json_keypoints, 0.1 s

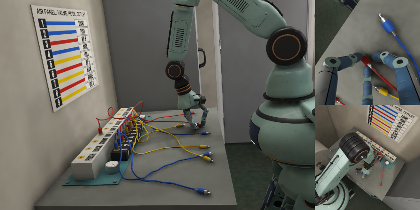R 304 -113 868, -27 -7 -96, 93 25 -28, 25, tips 0 -21 146, 17 10 146, -17 10 147. Base. Camera 253 1000 1271, 18 -95 -26, -98 -16 -11
{"arm": {"points": [337.2, -104.6, 983.2, 283.5, -118.7, 874.6, 325.1, -107.7, 861.8], "thumb": [0.0, -21.0, 146.4], "index": [17.5, 10.1, 146.4], "middle": [-17.5, 10.0, 146.7]}, "base": [0.0, 0.0, 0.000]}

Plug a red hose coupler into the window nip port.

{"arm": {"points": [337.4, -104.7, 980.9, 283.9, -118.8, 872.0, 325.9, -107.6, 859.3], "thumb": [0.0, -21.4, 147.2], "index": [18.1, 10.6, 146.0], "middle": [-17.7, 10.0, 146.8]}}
